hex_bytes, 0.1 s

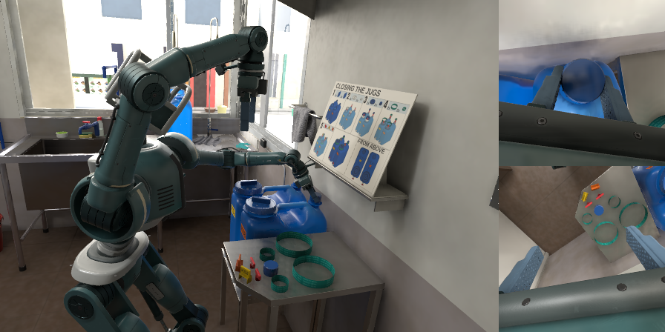R 5 166 864, 0 100 0, 14 0 99, 110. L 324 568 1310, 56 83 -4, -8 0 -100, 48. Base. Camera 1482, 2 32 95, 100 -6 0

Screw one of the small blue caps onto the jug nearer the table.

8008008008008008000008007FC8007AF80C88679B800800800
